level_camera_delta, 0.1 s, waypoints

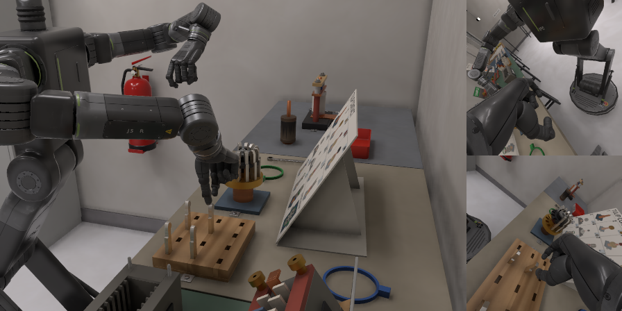R -52 412 852, 0 100 0, 31 0 95, 12, tips 15 28 125, 15 66 125, 6 43 74, -10 40 66, -22 39 60. L -154 278 1314, 0 100 0, 55 0 83, 30, tips 16 -16 107, 16 -78 108, 6 -43 74, -10 -40 66, -21 -39 59. Base. Camera 1430, 0 36 93, 100 1 0

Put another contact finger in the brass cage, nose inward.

R500503500500500500501t500500500i500500500m500500499r500499499l500500500 L499500500499499501501t500500500i500500500m500500499r500500500l500500500 B500500500
